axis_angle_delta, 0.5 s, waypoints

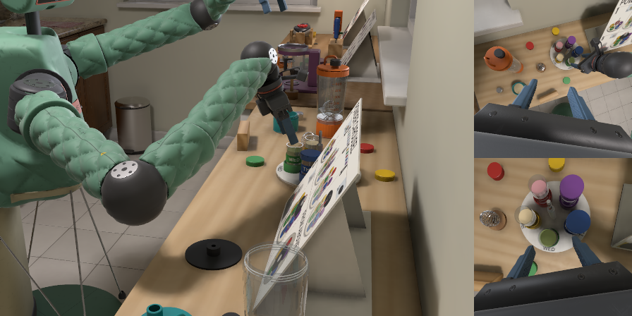R 698 -383 117, 39 -1 -92, -2 -100 0, 73. L 712 -170 405, 25 -33 -91, -80 -61 0, 61. Camera 306 -1674 575, 18 91 -36, 98 -20 0

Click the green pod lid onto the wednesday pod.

right position: -5.6 9.4 -2.1; rotation: -0.01 0.03 1.00 13.4
left position: 0.0 -0.1 0.0
